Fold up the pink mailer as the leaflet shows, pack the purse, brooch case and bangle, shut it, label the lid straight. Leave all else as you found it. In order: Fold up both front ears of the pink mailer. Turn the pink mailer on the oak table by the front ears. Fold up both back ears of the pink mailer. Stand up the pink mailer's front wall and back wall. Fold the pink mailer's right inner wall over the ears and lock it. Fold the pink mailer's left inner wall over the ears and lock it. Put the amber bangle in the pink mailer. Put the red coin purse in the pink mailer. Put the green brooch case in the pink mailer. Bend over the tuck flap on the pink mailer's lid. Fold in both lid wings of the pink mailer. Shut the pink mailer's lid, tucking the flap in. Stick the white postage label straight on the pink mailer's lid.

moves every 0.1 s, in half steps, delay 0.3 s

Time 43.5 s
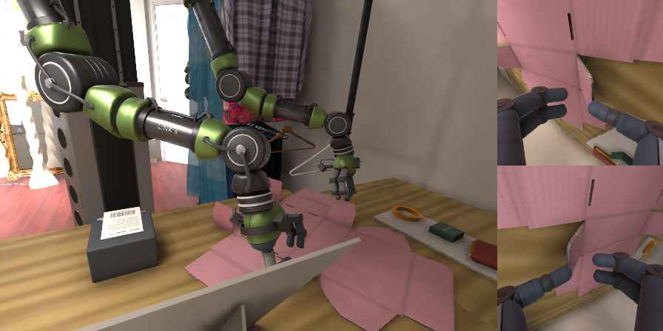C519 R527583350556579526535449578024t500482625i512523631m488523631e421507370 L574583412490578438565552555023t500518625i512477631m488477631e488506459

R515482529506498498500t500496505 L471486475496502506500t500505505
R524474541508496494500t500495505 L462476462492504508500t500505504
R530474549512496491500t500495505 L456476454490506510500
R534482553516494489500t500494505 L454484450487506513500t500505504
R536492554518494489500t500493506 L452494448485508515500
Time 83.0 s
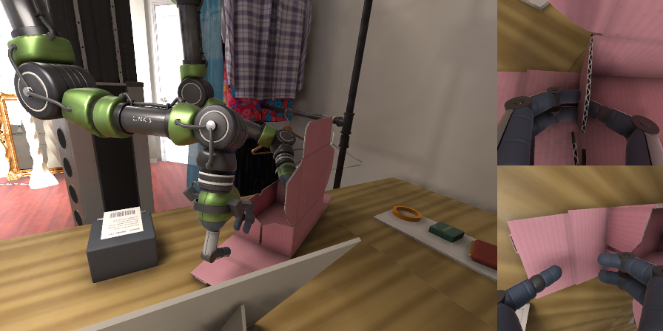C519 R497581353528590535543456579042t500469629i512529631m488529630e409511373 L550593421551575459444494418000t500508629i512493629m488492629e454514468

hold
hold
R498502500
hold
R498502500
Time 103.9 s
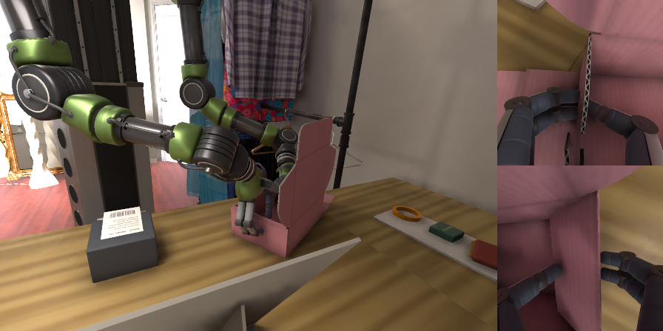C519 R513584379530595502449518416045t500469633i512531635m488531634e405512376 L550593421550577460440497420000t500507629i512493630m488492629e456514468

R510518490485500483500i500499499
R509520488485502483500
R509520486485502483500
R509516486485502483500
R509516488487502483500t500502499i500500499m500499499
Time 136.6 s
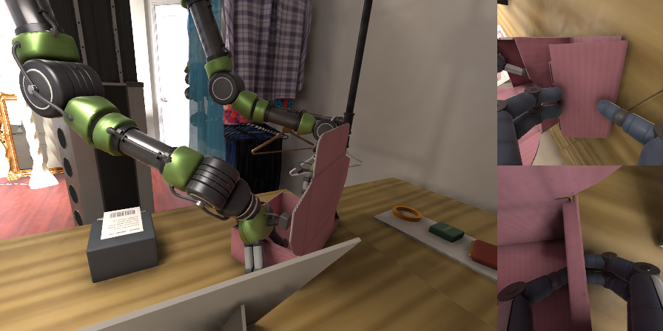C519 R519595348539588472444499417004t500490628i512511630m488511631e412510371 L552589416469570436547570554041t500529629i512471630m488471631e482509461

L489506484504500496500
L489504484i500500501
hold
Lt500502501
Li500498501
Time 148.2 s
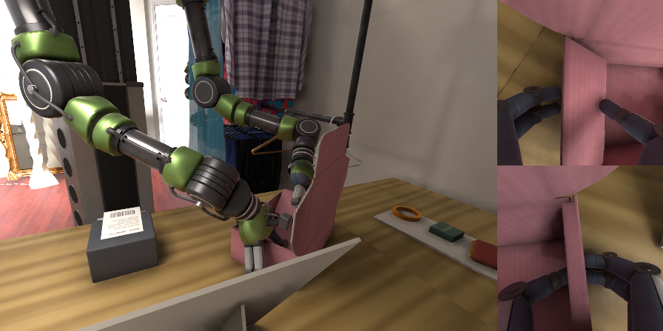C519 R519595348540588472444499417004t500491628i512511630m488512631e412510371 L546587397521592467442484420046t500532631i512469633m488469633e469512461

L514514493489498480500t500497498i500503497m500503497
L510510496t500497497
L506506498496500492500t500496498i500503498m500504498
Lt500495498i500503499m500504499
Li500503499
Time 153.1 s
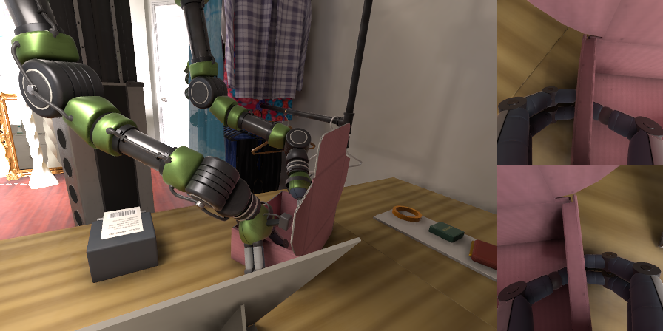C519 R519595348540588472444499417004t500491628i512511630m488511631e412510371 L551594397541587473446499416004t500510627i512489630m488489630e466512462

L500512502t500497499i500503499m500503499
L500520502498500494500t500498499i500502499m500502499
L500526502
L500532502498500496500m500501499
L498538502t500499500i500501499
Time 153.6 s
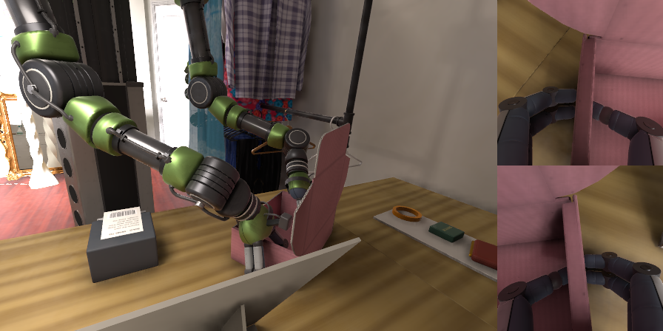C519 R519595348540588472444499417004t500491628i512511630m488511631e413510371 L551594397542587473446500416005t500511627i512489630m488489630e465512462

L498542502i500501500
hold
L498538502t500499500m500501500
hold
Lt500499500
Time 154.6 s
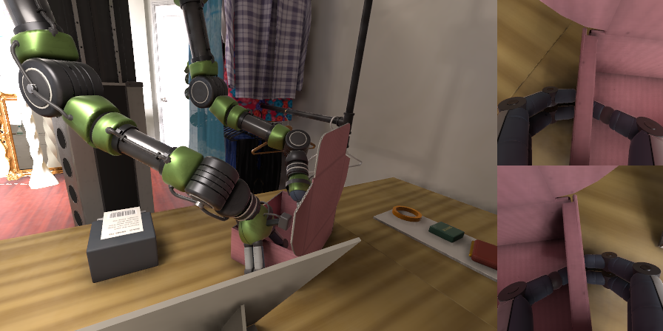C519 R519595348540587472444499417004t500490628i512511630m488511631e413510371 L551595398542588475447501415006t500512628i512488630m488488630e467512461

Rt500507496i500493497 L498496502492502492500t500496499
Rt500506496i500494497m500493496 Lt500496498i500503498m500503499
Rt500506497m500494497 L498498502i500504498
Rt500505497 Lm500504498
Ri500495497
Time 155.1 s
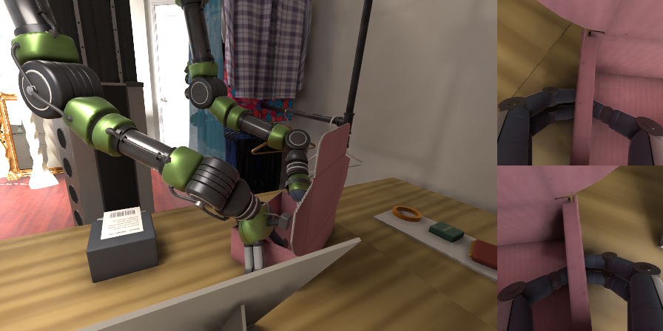C519 R519595348540588472444499417004t500490629i512511631m488511631e412510371 L551595398542587474446501416006t500511629i512488630m488489630e466513462

R498502502
R496504502t500506496i500494497 L498502500t500495497i500505498m500505498
R486502501498504496500t500507495m500493496 L494502496498504498500t500493496i500506497m500506497
R474502499498508496500 L487500489498508498500
R460502496498512496500i500493496 L479500481498514498500t500493496
R450502492498514496500 L473500475496516498500
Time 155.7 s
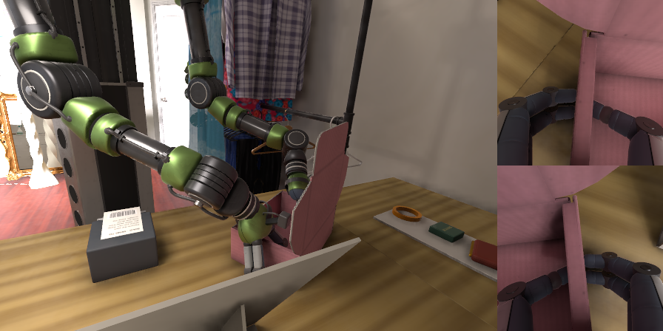C519 R519594348541587472444499417005t500490629i512511631m488511631e411511372 L551594398543586473447501415005t500511629i512489630m488489630e465513462

R442504493498516496500 L469500471496518498500
R442504493498516496500 L467500471498518498500
R444504493498514498500 L469502473498516498500
R452504494498514498500 L473504475498514498500
R468504495 L481504483498510498500
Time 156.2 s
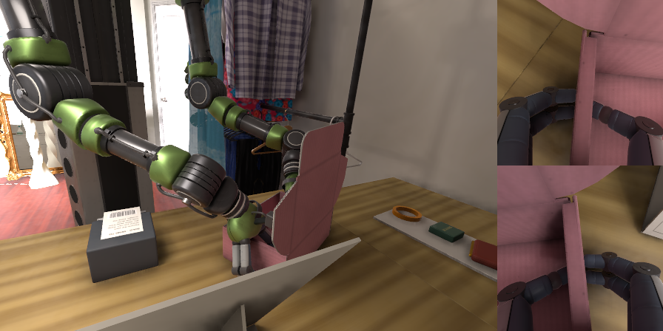C519 R513594347539587469438499422005t500490628i512511631m488511631e404512374 L548594394541586470441500420005t500511628i512489630m488489630e464513462

hold
hold
hold
R496502500
hold
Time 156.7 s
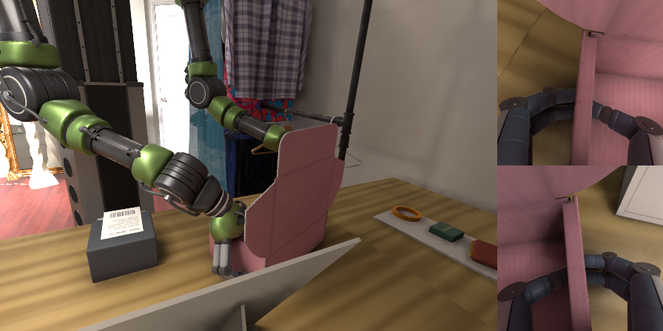C519 R505594346536587466432499427005t500490628i512511631m488511631e396513376 L544594390539586467434501425005t500510628i512489630m488489630e465513461

Rt500505497i500495498m500495498 Lt500495497i500505498m500505498
Rt500502499i500498499m500498499 Lt500498499i500502499m500502499
Rt500499500i500501500m500501500 Lt500501500i500499500m500499500
Rt500498500i500502500m500502500 Lt500502500i500498500m500498500
Rt500497500i500503500m500503500 Lt500503500i500497500m500497500
Rt500496499i500504499m500504499 Lt500504500i500496500m500496500
Rt500489500i500510499m500510499 Lt500511500i500490499m500490499
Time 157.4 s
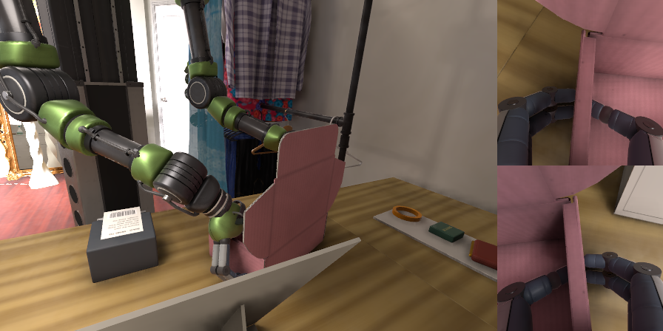C519 R504594346536587465431499427007t500488629i512512631m488512632e396513376 L543594389538586467434501425007t500512629i512487631m488487631e465513461

Li500492500m500492500
Rt500493501 Lt500507501i500494500
hold
hold
Rt500499500 Lt500501500
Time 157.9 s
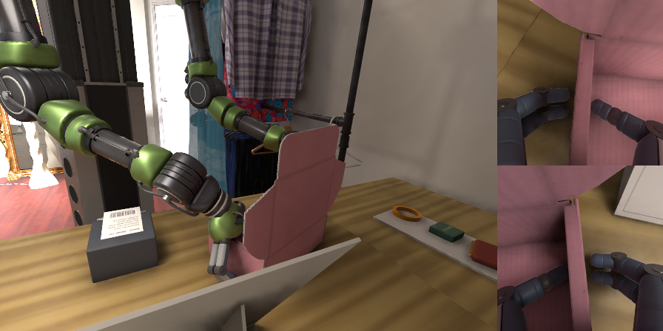C519 R504594346536587465431499427027t500478629i512521630m488522631e396513376 L543594389538586466433500425026t500522629i512479631m488479630e465513461

R496498500t500495500i500504500m500504500 L496498504t500504500i500496500m500496500
R490474504504498500500t500494500i500505500m500505500 L492474508500500504500t500506500i500495500m500494500
R482444511508496502500m500504500 L487444515502502510500m500495500
R477418515514494503500t500498500 L483416521503504514500
R473406517516494505500 L481404525505504516500
R471404515518494507500 L481404531505504518500
R471410515518494507500 L483408529505504518500
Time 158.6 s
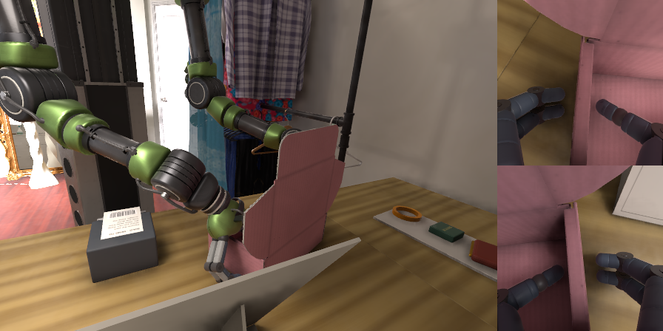C519 R504592346536587467432500427039t500471629i512527630m488527631e394514377 L543591390537587466433499426038t500528630i512473631m488473631e463513462

R478434509 L489434523505504516500
R486462507508498504500 L493462514
hold
hold
hold
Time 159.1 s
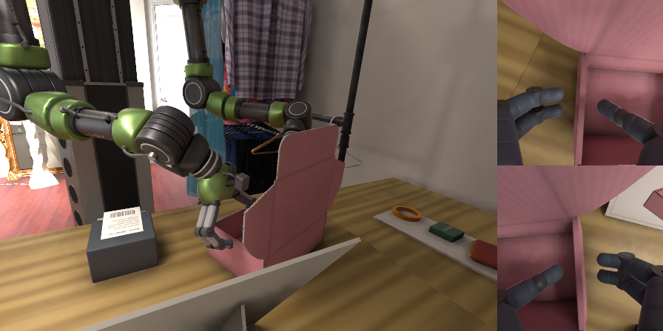C519 R498574350534592479435506424040t500471629i512528630m488528631e388514378 L539574395526591468431494428040t500529630i512472631m488472631e460513464

L498498500
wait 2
Lt500502502i500498502m500498502
Lt500512510i500488510m500489510
Lt500528516i500472516m500472516
Lt500538514i500465514m500465514
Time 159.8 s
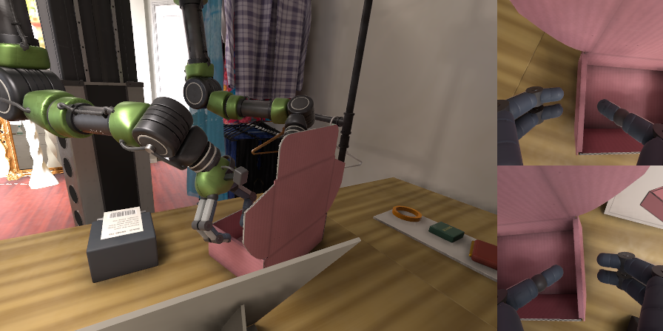C519 R498573350533592480435507424040t500471629i512528630m488528631e388514379 L539572396523592468431493428040t500529630i512472631m488472631e461513464

Lt500532506i500470506m500470506
Li500484501m500484501
Lt500508499i500490499m500490499
hold
hold
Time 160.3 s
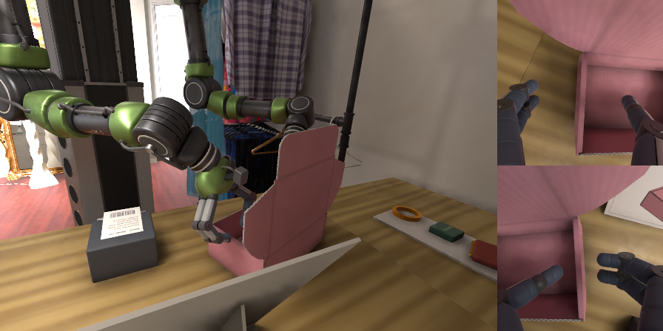C519 R498573350533592480435507424040t500471629i512528630m488528631e388514379 L539572396523592468431493428120t500570646i512433648m488433647e461513464

Rt500498502i500502502m500502502
Rt500488510i500511510m500512510
Rt500471516i500528516m500528516
Rt500462514i500535514m500535514
Rt500468507i500530507m500529507
hold
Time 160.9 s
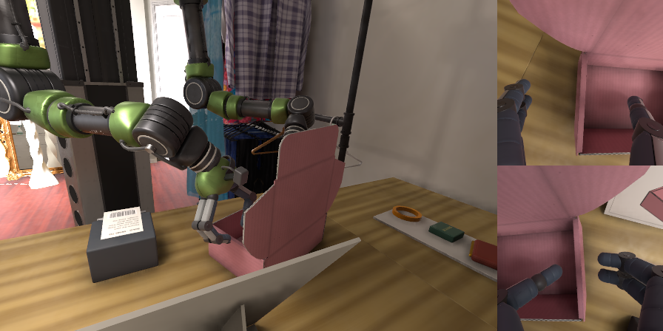C519 R498573350533592480435507424047t500467633i512531634m488531634e388514379 L539572396523592468431493428126t500575646i512426647m488426647e461513464

Rt500492499i500510499m500510499
hold
hold
R490480506i500501500 L490478506t500497501i500502501m500502501
R485458513t500504500i500496500m500496500 L491458514t500493502i500505502m500505502
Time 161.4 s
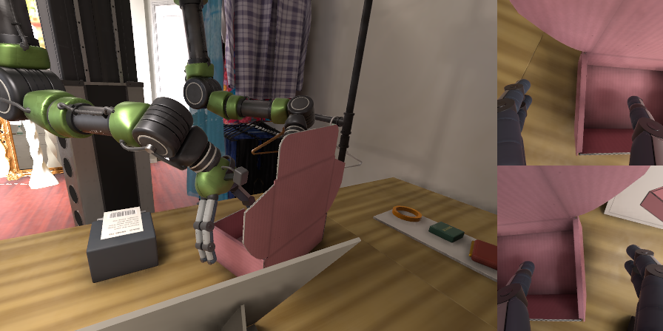C519 R498573350533592480435507424126t500426646i512571647m488570648e388514379 L539572396523592468431493428126t500575646i512426647m488426647e461513464

R477434513t500512500i500488500m500488500 L513436523496496502500t500493500i500507500m500507500
R474420511i500488500 L545422530494492506500t500491499i500510499m500510499
R472412507t500510499i500489499m500490499 L574414537492488510500t500492498i500508498m500509498
R474408503t500510499i500490499m500490499 L586412542493484512500t500491499i500509499m500509499
R474408501t500502500i500498500m500499500 L592412548495482514500t500498500i500502500m500502500
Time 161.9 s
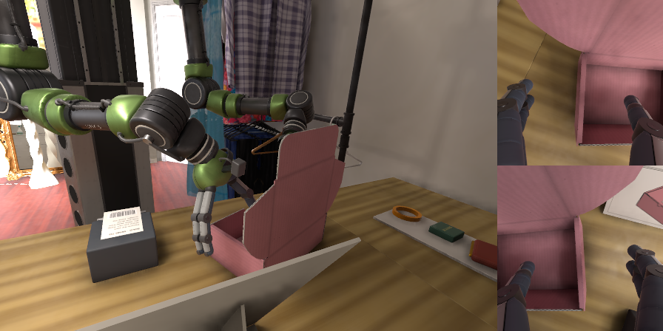C519 R496568351533592480435507424121t500430646i512568647m488569647e385514379 L538567397523592468431492428122t500569647i512431648m488431648e459513465

R474408503t500510501i500492501m500492501 L592414552497480516500t500488501i500510501m500510501
R472408505t500502500i500498500m500498500 L595420556501478518500t500498500i500501500m500501500
R472406505t500510500i500491500m500491500 L597424554503474520500t500492501i500507501m500507501
R472406503t500500499i500500499m500499499 L604434547507468522500t500501499i500500499m500500499
R472406503t500505500i500496500m500496500 L614440535513464523500t500495500i500505500m500505500
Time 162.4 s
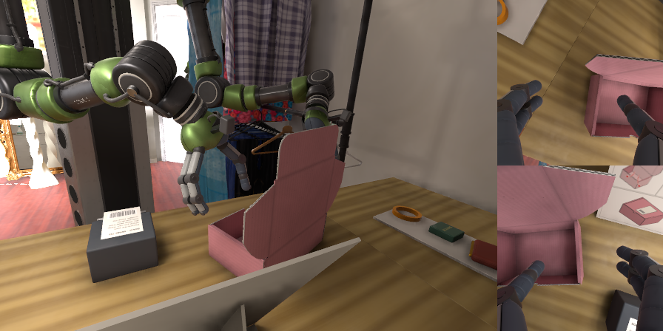C519 R491550352533592480435507424097t500443646i512556647m488557647e382514381 L554551405519592466440483422100t500559646i512442647m488442647e472511463

R474406501t500497500i500503500m500502500 L621448521519460523500t500503499i500499499m500499499
R474408501 L625452508523458521500
R472408501 L624452498525458519500
R470408503 L622446495527458517500t500501500
R470406503 L618438495529460515500
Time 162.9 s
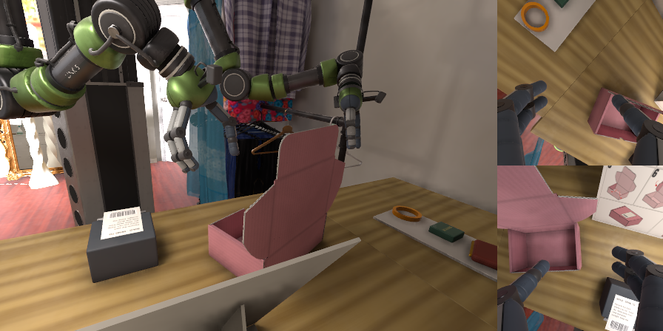C519 R486532353533592480435507424084t500449646i512550647m488551647e382514381 L575538414511596474461480410088t500553646i512448647m488448647e492504461

R472410503 L608434497529462511500
R480436503 L576446499520474507500
R488462501 L542466500
R492484500
hold
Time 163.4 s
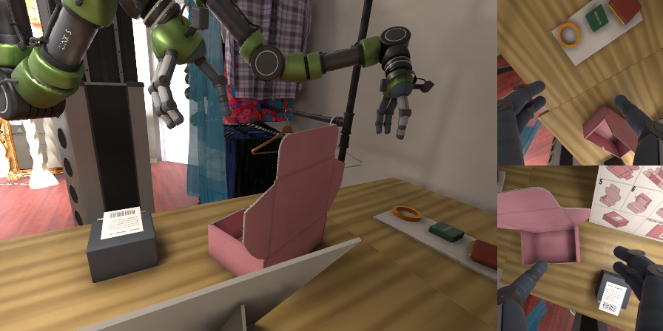C519 R481514353533592480435507424089t500446646i512553647m488553647e387514379 L599529415503600494489494401093t500556646i512445646m488446646e516487454

hold
hold
hold
hold
hold
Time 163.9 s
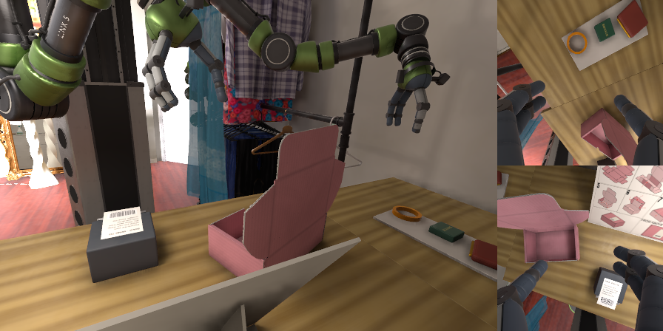C519 R480509353533592480435507424089t500446646i512553647m488553647e389514378 L605525415501600499496499400093t500556646i512445646m488446646e521481453

R496500498
hold
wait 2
L496498498
hold
hold
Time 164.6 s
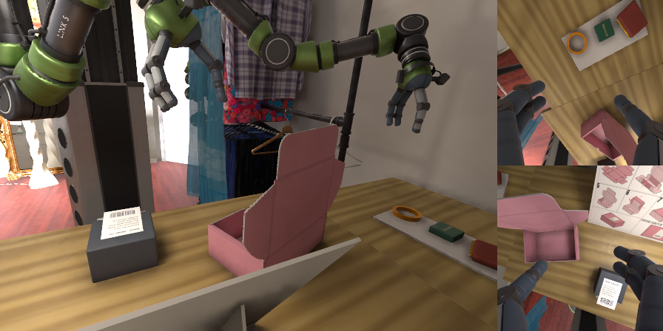C519 R480509353533592480435507424089t500446646i512553647m488553647e389514378 L605525415502600499495499400093t500556646i512445646m488446646e521481453

L496498504500498500500 B500500499
L496498510 B501500497
L497496520500496500500 B501500494
L497496530500496500500 B502500491
L496498542500494500500 B502500489
L496498554500494500500 B503500486
L495498564502492500500 B503500484
L495498572502490500500 B504500482
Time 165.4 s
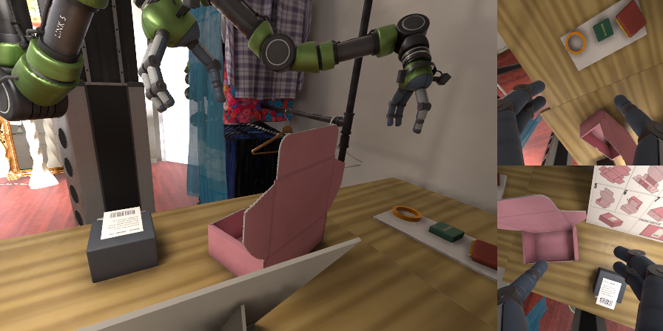C519 R479510352532592480434507425089t500446646i512553647m488553647e388514378 L605525414501600499495499400093t500556646i512445646m488446646e521482452

L496498580500488500500 B504500480
L496498586500488500500 B504500478
L494498590500488500500 B504500477
L494498594500488500500 B505500477
L494496596500488500500 B505500477
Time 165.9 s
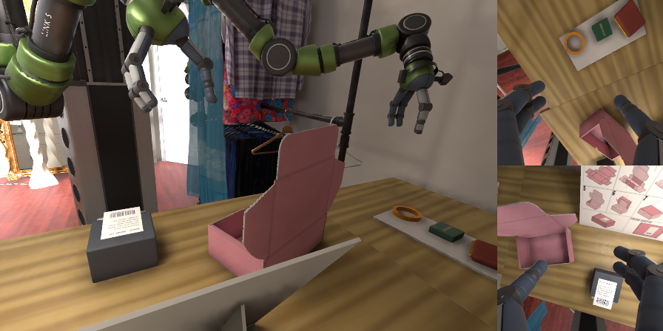C519 R475509346531592478429507430089t500446646i512553647m488553647e386514378 L605525413501600499495499400093t500556646i512445646m488446646e522485449

L494498594502488500500 B505500478
L496498592502488500500 B504500478
L496498590502488500500 B504500479
L496498584500488500500 B504499481
L496496578500490500500 B504499483
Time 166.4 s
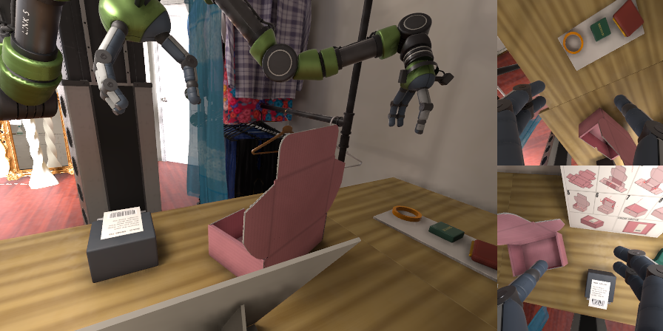C519 R469510339529592475424507436089t500446646i512553647m488553647e383514378 L605525412501600499495499400093t500556646i512445646m488446646e522489446

L495498568500492500500 B503500484
L497498558500492500500 B503501486
L496498550 B502500489
L498498538500494500500 B502500493
L495496526 B501500496
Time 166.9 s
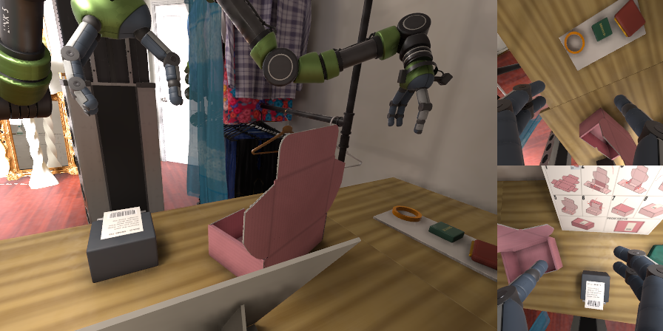C519 R464510333527592473419507441089t500446646i512553647m488553647e381514378 L605525413501600499495499400093t500556646i512445646m488446646e522492443

L495496516
L495498512 B500500498
L495498516500498500500 B500501495
L493498524500496500500 B501503491
L494498534500494500500 B502504488
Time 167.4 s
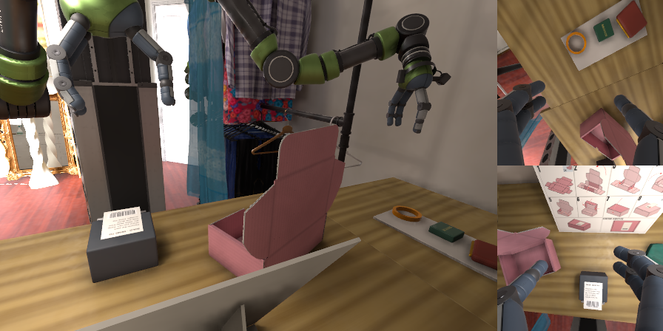C519 R462510331527592472418507444089t500446646i512553647m488553647e380514378 L605525414501600499496499400093t500556646i512445646m488446646e522493443

L492498546500492500500 B502504486
L490498554500492500500 B502504484
L487498563500490500500 B502505481
L485496569500490500500 B503506479
L485498573502488500500 B503507478
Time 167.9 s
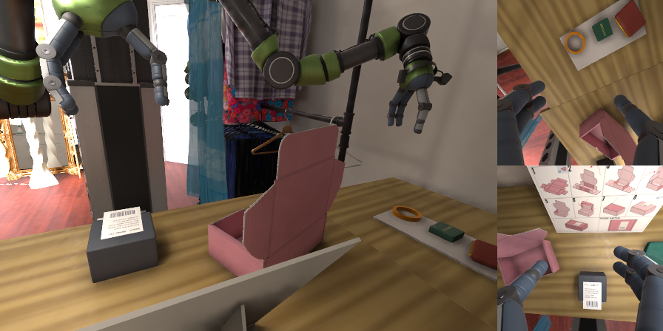C519 R460510330526592471416507446089t500446646i512553647m488553647e380514380 L605525413501600499495499400093t500556646i512445646m488446646e523494441

L487498577502488500500 B503507478
L488500579500488500500 B502506478
L486498579500488500500 B503506478
L483496577500488500500 B503506478
L483496571500490498500 B503506480
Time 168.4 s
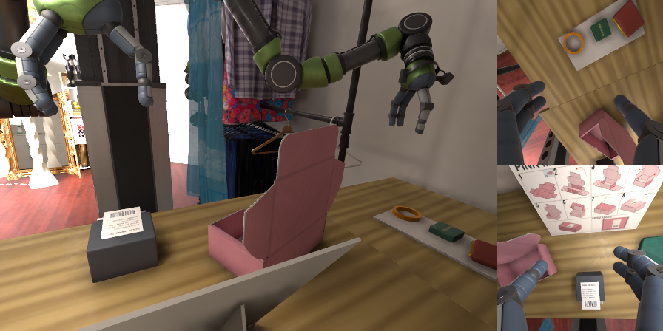C519 R455509327523592470412507453089t500446646i512553647m488553647e380514383 L605525412501600499495499400093t500556646i512445646m488446646e524497439

L487498565500490500500 B502505482
L489498559500490500500 B502504484
L490498550 B501504487
L490498540502494500500 B501503490
L491498530 B501502493
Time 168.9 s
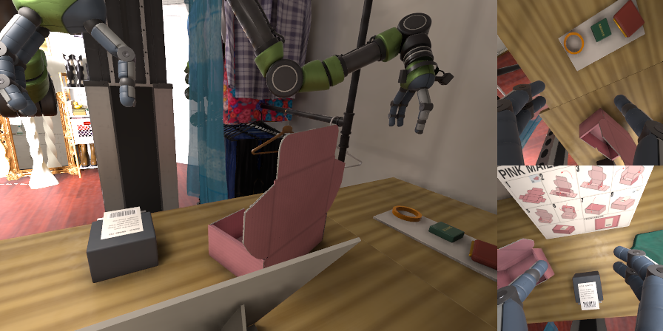C519 R451510324521592468409507460089t500446646i512553647m488553647e379514386 L605525412502600499495499400093t500556646i512445646m488446646e524500437

L495498520500496500500 B501501496
hold
hold
hold
hold
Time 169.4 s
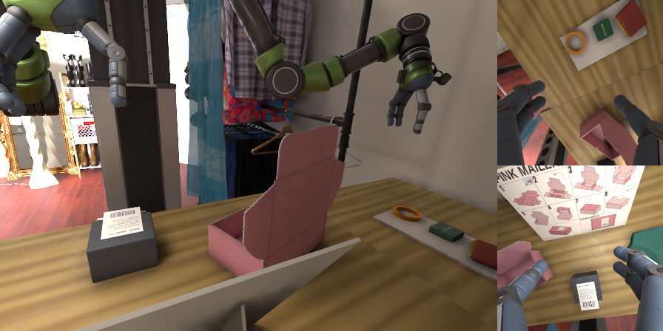C519 R448509324520592467407507463089t500446646i512553647m488553647e379514388 L605525414501600499495499400093t500556646i512445646m488446646e525501436

R496502502 L498500500
R496510500e500510498 L498508500e500510500
R496522500e502524498 L496522500e500524500
R498538500e502540498 L496536500e500540500
R498552500e500550500 L496550500e500550500
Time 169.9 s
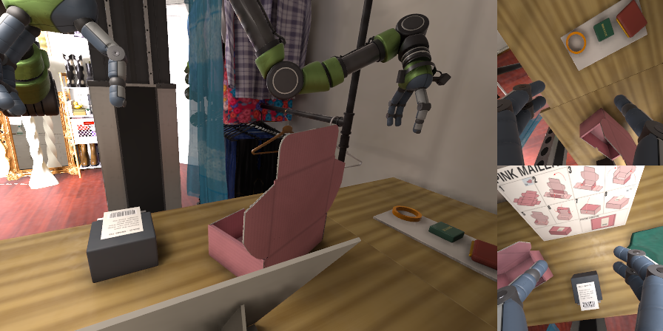C519 R448510323520592467407507463089t500446646i512553647m488553647e379514388 L605525414501600499496499400093t500556646i512445646m488446646e525501436

R498564502e496556506 L498562500e498556500
R496566502e496558506 L498566502e498558500
R496564502e498558504 L498562502e498558500
R496560500e500558500 L496558502e500558500
R498558500e500558500 L496556500e500558500
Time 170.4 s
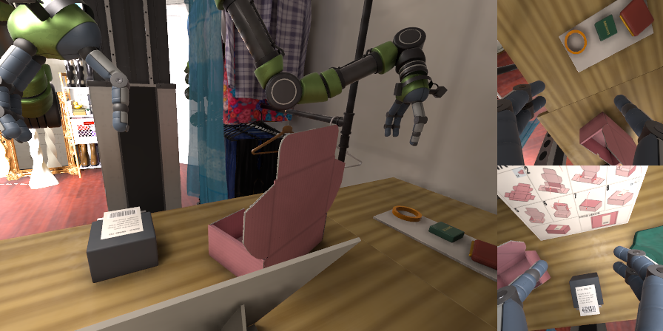C519 R448519323520592467407507463089t500446646i512553647m488553647e379521388 L605534414501600499496499400093t500556646i512445646m488446646e524508436

R498558500e500558500 L496556500e500558500
R498554502e502558498 L498554500e502556500
R496554502e502558498 L498554502e502556500
R496554502e502558498 L498554502e502556500
R496556500e502558498 L496554502e502558500
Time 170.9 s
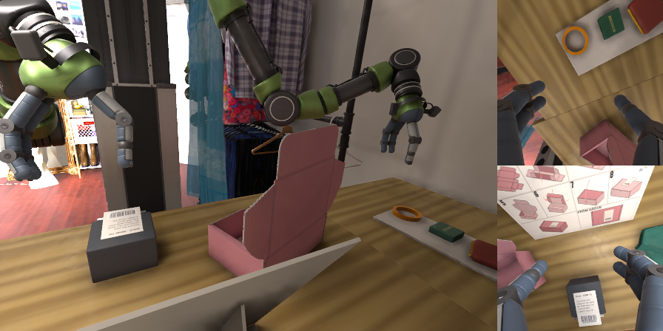C519 R448531323520592467407507463089t500446646i512553647m488553647e378532389 L605546414501600499496499400093t500556646i512445646m488446646e524519436

R498558500e502558498 L496556500e500558500
R498558500e500558500 L496556500e500558500
R498556500e502558498 L498554500e502556500
R498556502e500558498 L498554500e502556500
R496554502e502558498 L498552502e502556500
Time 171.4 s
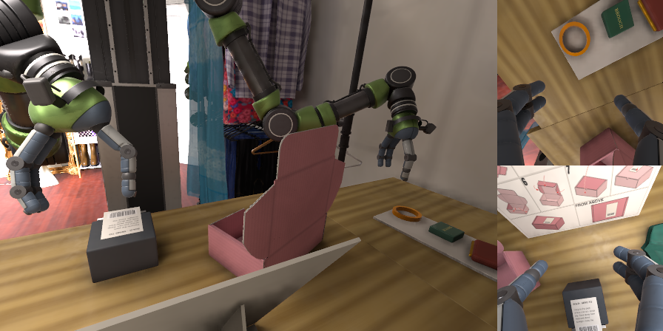C519 R448542323520592467407507463089t500446646i512553647m488553647e379543389 L605557414501600499496499400093t500556646i512445646m488446646e524531436

R496548502e504558494 L498548502e504556500
R496538500e508552492 L498536502e504548500
L498522500
R498510500
hold
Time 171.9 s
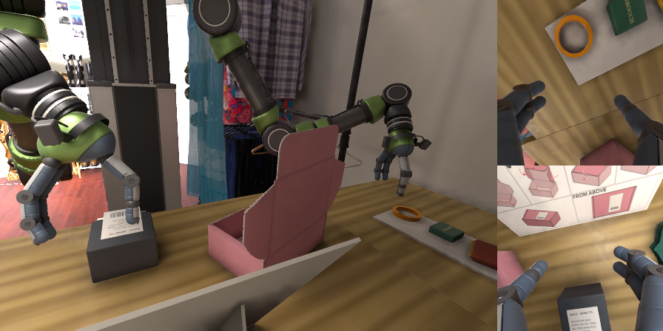C519 R448553324520592467407507463089t500446646i512553647m488553647e379555389 L605568414501600499496499400093t500556646i512445646m488446646e524542436

hold
L526500509500480500500
L557500513498460500500
L587496520498446500500
L597498522500440500500
L593510518502438502500
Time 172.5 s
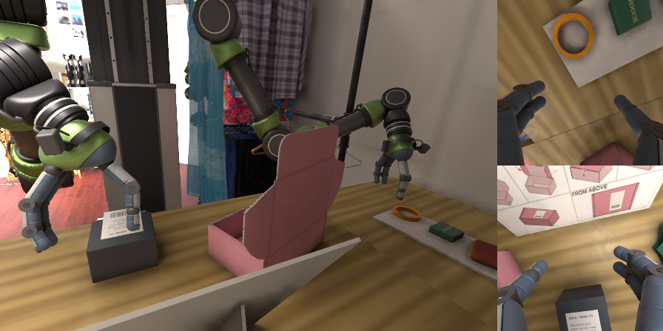C519 R448554323520592467407507463089t500446646i512553647m488553647e379559388 L605570414501600499498499400093t500556646i512445646m488446646e525546436

L577526513502440502500
L548526508502454500500
L524518503
hold
hold
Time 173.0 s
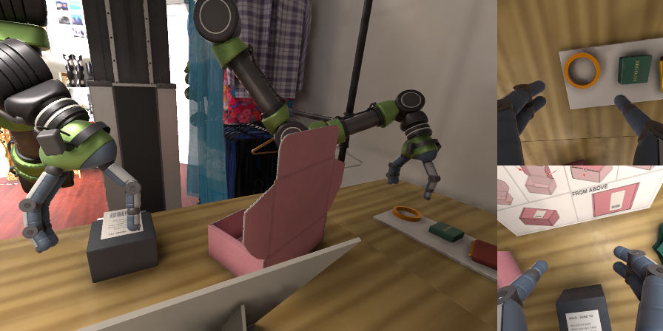C519 R448555323520592467407507463089t500446646i512553647m488553647e379559388 L623571418500600499536499407093t500556646i512445646m488446646e534540437

hold
L498498500500500500500
hold
hold
L494524500
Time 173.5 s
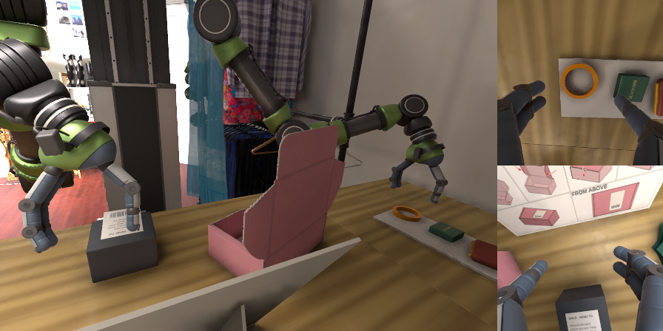C519 R448555323520592467407507463089t500446646i512553647m488553647e379559388 L626574418500600500546500411093t500556646i512445646m488446646e534539437

L490550500
L490572500
L492578500t500497499i500502500m500502500
L494566500t500497500i500504500m500504500
L496548500t500498500i500502500m500502500
L496532500
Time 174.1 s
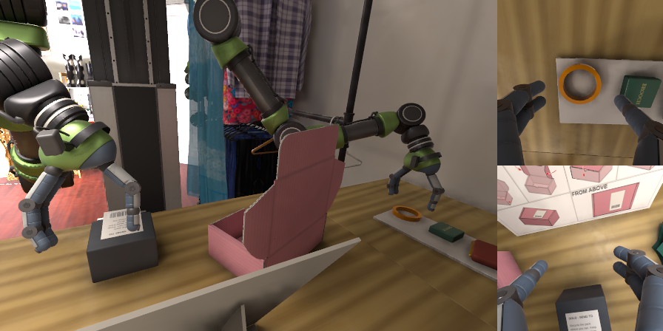C519 R448555323520592467407507463089t500446646i512553647m488553647e379559388 L625581418500600500546500411093t500556646i512445646m488446646e533541437

L498524500
L496516500
L498508502
hold
Lt500496500i500505500m500505500
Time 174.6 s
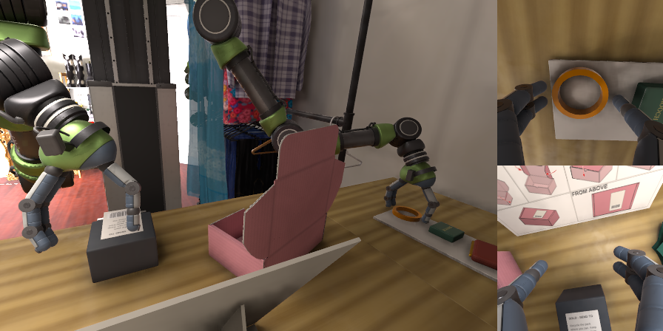C519 R448555323520592467407507463089t500446646i512553647m488553647e379559388 L625591418500600500546500411088t500553646i512448646m488448646e531542437

Lt500488500i500513500m500513500
hold
Lt500490500i500506500m500506500
Lt500500499i500501500
Lt500497500i500504500m500503500
